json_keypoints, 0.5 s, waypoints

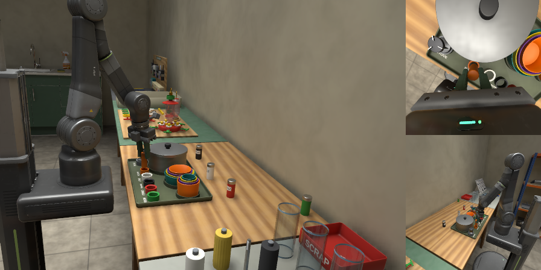R 300 63 90, 12 9 -99, 63 -77 0, 24. Base. Camera 142 -1135 533, 31 91 -28, 95 -30 6
{"arm": {"points": [285.3, 52.1, 208.2, 285.9, 80.5, 89.6, 313.9, 46.4, 89.7]}, "base": [0.0, 0.0, 0.000]}

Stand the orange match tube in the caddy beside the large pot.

{"arm": {"points": [286.3, 53.0, 179.6, 281.9, 87.1, 60.8, 319.4, 41.4, 61.1]}, "base": [0.0, 0.2, 0.000]}
